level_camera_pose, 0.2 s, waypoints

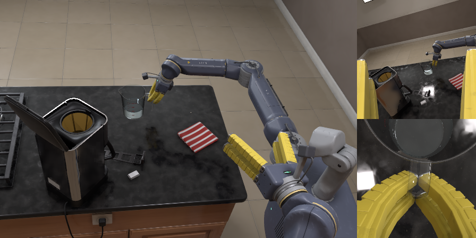R 27 1265 1351, -33 94 2, 3 -1 100, 0. L 255 633 578, -31 7 95, 94 18 30, 110. Camera 2285, 9 71 70, 99 -12 0
R507816588467594502503499600000 L564658395469507595594518530110

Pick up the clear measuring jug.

R508818588466594501502499600000 L564658394469507595594518530110
